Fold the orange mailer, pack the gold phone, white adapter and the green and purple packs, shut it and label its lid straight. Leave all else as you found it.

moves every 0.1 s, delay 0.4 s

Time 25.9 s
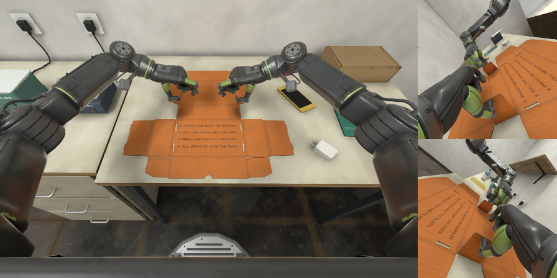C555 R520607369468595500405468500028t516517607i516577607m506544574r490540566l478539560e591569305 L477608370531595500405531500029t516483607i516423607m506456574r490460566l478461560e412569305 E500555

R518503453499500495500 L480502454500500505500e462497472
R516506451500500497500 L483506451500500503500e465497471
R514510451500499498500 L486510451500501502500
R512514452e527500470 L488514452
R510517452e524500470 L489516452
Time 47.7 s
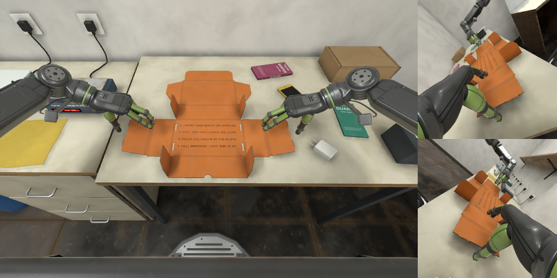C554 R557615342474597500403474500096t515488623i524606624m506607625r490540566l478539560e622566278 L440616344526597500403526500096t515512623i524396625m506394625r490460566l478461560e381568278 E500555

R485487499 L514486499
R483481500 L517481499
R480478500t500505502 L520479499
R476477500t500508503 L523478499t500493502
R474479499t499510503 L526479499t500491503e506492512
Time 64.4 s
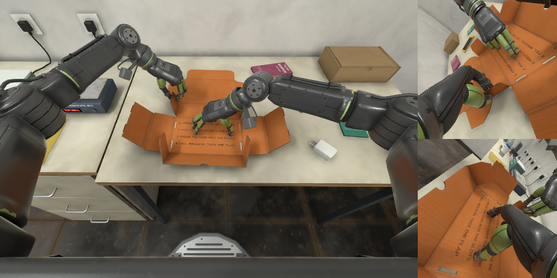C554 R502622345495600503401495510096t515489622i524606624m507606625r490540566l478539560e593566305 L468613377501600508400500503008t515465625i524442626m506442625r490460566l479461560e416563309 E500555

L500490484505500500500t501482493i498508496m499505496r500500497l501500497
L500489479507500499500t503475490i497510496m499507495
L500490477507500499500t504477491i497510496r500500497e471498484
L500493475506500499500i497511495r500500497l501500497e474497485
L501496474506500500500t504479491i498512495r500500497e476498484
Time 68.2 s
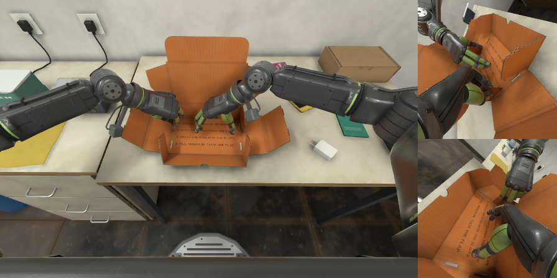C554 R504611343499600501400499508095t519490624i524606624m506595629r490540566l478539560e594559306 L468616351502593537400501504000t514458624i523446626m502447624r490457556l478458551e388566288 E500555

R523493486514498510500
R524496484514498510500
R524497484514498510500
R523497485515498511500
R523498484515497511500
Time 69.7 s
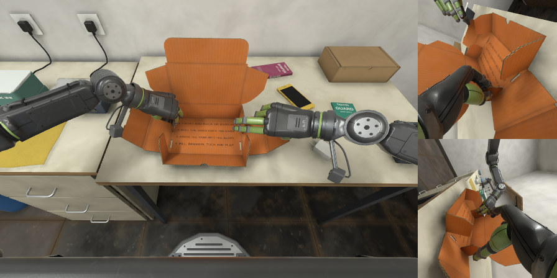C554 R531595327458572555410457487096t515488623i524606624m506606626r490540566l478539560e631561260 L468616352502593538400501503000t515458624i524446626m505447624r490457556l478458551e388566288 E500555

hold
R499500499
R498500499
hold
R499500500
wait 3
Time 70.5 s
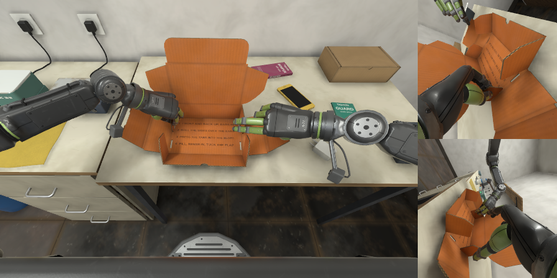C554 R530596327457572555411458486096t515488623i524606624m506606626r490540566l478539560e631561260 L468616352502593538400501503000t514458624i523446626m505447624r490457556l478458551e388566288 E500555

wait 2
Rt520513503i501508497m500504499r500500502
Rt550542496i501517492m499515497r500499517l500499507
Rt559572477i502530480m499529491r496527548l496510532
Rt535589458i502528478m498538482r493580545l486547543
Rt497578455i502518484m499527484r493599515l479578521 Li494526486m500512495
Rt480548471i501507493m499514489l482569497
Rt481521488i500504495m500508492l495541481
Rt490508496r500510492
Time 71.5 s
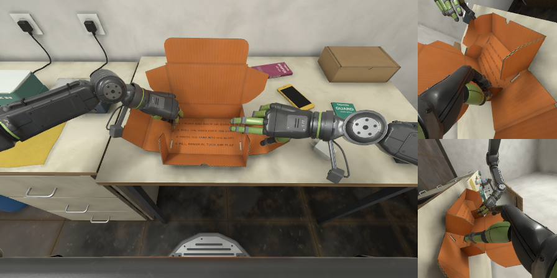C554 R530596327457572555411458486075t573538613i525629611m506628620r488549602l479541581e631561260 L468616352502593538400501503000t514458624i523446626m505447624r490457556l478458551e388566288 E500555

R500503500t494504498r500505495l502506494
R498521501499501500500r500505496
R497536502498501500500r500503497
R497536503498500500500
R499529503
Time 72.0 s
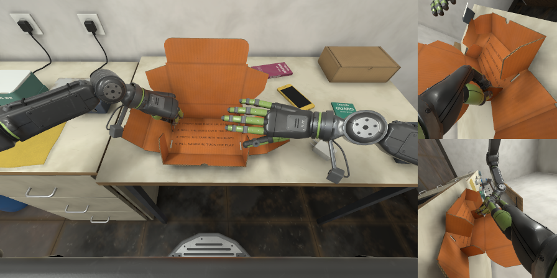C554 R530596327457572555411458486030t558603575i526643597m505653602r483641601l460621587e631562260 L468616352502593538400501503000t515458624i524447626m506447625r490457556l478458551e388566288 E500555

R499523503r500499500
R499520503498500500500r499503496
R500514506492500501500
R500509510485500502500
R500507514482500502500e492502519
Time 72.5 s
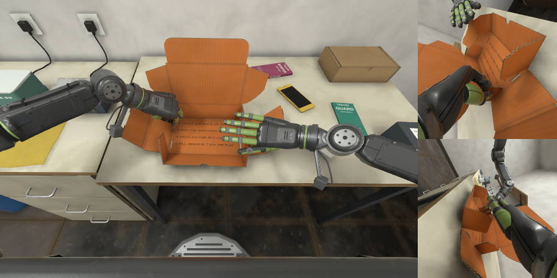C554 R529612329458573554411457488029t555604574i526643597m505653602r483642601l460622585e628571262 L468616352502593538400501503000t515458624i524447626m506447625r490457556l478458551e388566288 E500555

R499508516482500502500r500503496e490502522
R499509518482500502500t500499502
R499510518482500502500t501498503r500499500
R499512516482500502500r500503496
R499514514482500502500t501498504
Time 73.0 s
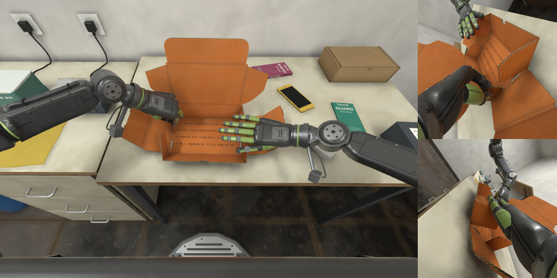C554 R529618333455580539412453495028t555605573i526643597m505653602r482642601l460622585e625574267 L468616352502593538400501503000t515458624i524447626m506447625r490457556l478458551e388566289 E500555

R499515511482500502500 Lt508466481i494527484m499511494
R498513507484500502500
R499509503491500501500t499498503
R500505501497500500500t500498503 Li495526485m500512494
Rt498499503l500499501
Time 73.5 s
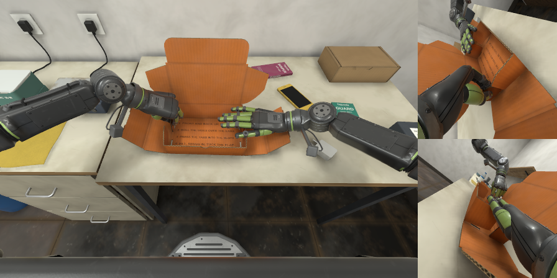C554 R528622340451586510414450511029t556604573i526643597m505653602r483641602l460622585e618577278 L468616352502593538400501503000t515458624i524447626m506447625r490457556l478458551e388566288 E500555

Rl499499501
Rt498500502
R501508499t497500502l499499502 Lm499511495
R500510499
R500511499t496500502l499500501
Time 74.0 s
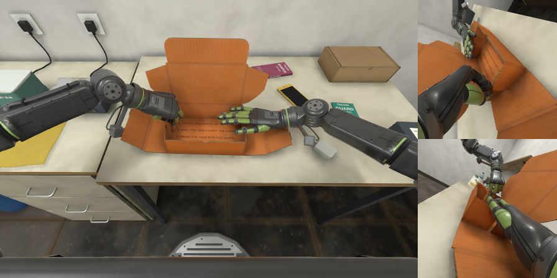C554 R527624342448586497416450518030t558603575i526643597m505653602r483642601l461622585e614579282 L468616352502593538400501503000t514458624i523447626m506447624r490457556l478458551e388566289 E500555

R501513499l499499501
R501514498l499500501 Lm501512494
hold
Rt498499503l499497503
Lm497509496
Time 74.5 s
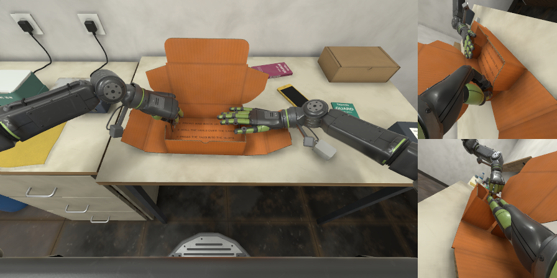C554 R527625342448585498416449517029t556604574i526643597m505653602r483642601l460625583e614580282 L468616352502593538400501503000t514458624i522447626m505447624r490457556l478458551e388566289 E500555

Rl499496504
Rl499497504
Rt500498504 L500500501500500500500t509466481m499512494
Rl500497504
Rt500498504l500496504
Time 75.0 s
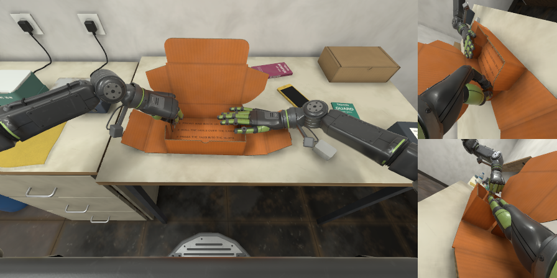C554 R527625342448585498416449518028t554605573i526643597m505653602r483642601l460624584e614580282 L468616352502593538400501503000t514458624i523447626m507447625r490457556l478458551e388566289 E500555

Rt500498504l500497504
Rt501497504l500497503 Lt508472486i496521489m500510495
R501514498t499498504r500499500 Lt503489496i499508496m500504498
R501515498t500497504r500503496 Lt500501500i500499500m500499500
Rt499497504 Lt500503500i499497500m499497500
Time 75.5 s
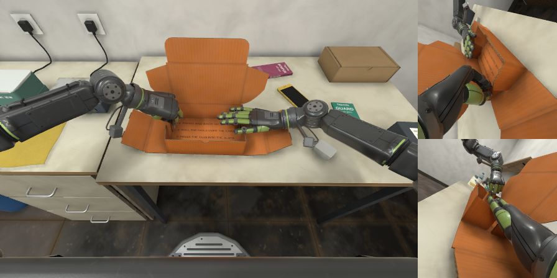C554 R527625342448585498416449517029t556604574i526643597m505653602r483642601l460622586e614580282 L468616352502592538400501503000t514458624i522447626m506446625r490457556l478458551e388566289 E500555

Lt500504500i499496500m500495500
Rt500498504 Lt500512500i500487500m499487500r500501502l500500502
Rt503497504r499503496l499497503 Lt501512500i500489500m500490500r500502506l500501504
Lt501509500i501493500r500501505l501503504
Rt500497504l499498502 Lr500501503l501502505
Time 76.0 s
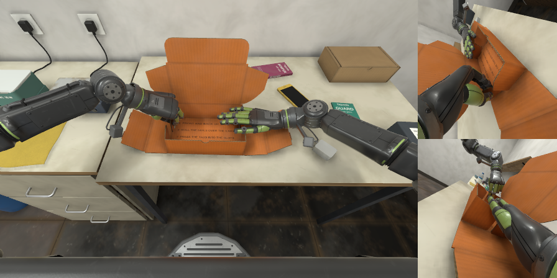C554 R527625342448585498416449518029t554604574i526643597m505653602r483642602l461622586e614580282 L468616352502593538400501503002t514461624i523444626m506444625r490457556l478458551e388566289 E500555

Rl499499502 Lr500502503l500500503
L501497500t500504501i500496500m500496501r500502503l500500503
Rt499498504 L500482500499500501500t500510501i500490500m500490501r500501503
Rt502497504 L499465500t500509500m500491500l501501502
L494459500498500499500r500499502
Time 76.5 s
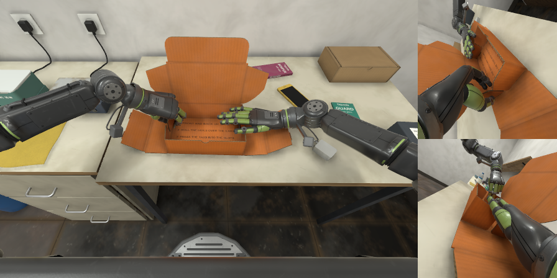C554 R527625342448585498416449518029t555604574i526643597m505653602r483642601l460622586e614580282 L468616352502593538400501503024t515473624i523434626m506433625r490459561l479461556e388566289 E500555

Rt499498504 L487463499496499498500
Rt500498503l499496504 L476474498494498498500
L467484497492498497500
Rt500498503 L458494497489497495500
Rt500498503 L453500496488497494500e485498479
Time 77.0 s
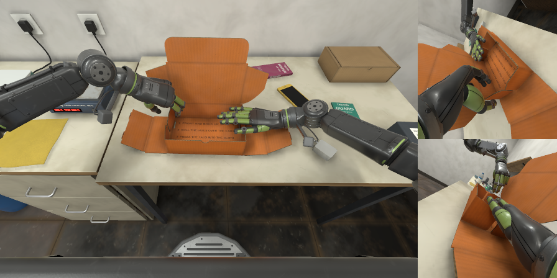C554 R527625342448585499416449517030t556603575i526643597m505653602r482642601l460624584e614580282 L466602351502593535400501503043t515482624i523424626m506424625r490460565l479461559e387562289 E500555

Rt499498503 L450503495488497494500e486498479
L449503495487497494500e489499482
Rt501498503 L450503495487497494500e492499486
Rt503497503 L453503496488497495500
L470502497492498497500
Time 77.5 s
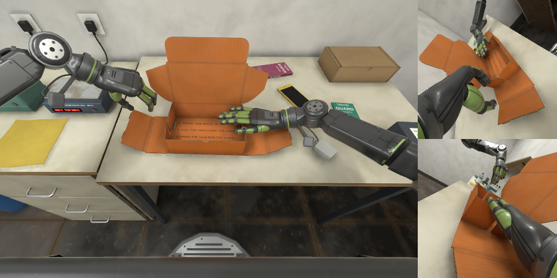C554 R527625342448585498416449518029t554604574i526643597m505653602r482642601l460622586e614580282 L444597348510598517401511497044t515482624i523424626m506424625r490460566l479461559e379559278 E500555

Rt501498503 L489501499
Rt502497503l499498502 L500500500
hold
hold
Rt504497503r500503496l500498503
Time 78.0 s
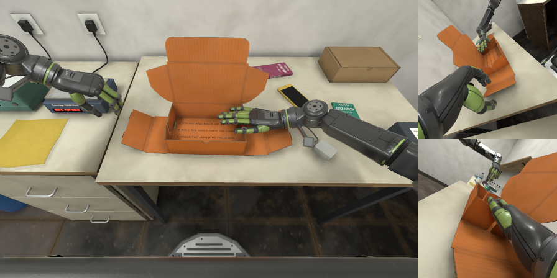C554 R528625342448585498416449518029t555604574i526643597m505653602r482642601l460622585e614580282 L425598345519598502402519490044t515482624i523424626m506424625r490460566l479461559e377559274 E500555

Rt504496503r500503495 L502500501
Rt503497503r500504495
Rt501497503r500503495
Rt497500504 L502499500
Rt501498503r500499500
Rt499499503l499496504
